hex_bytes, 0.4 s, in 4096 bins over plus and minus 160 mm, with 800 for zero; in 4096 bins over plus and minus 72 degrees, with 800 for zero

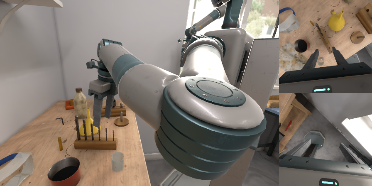R 396 82 1072, 0 100 0, 74 0 67, 128. L -137 254 440, -17 98 7, 34 -1 94, 60. Base. Camera 407, 1 30 95, 100 -4 0

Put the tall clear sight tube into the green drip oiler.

8008008008008008000004896209FE7FC7AA81587F800800800
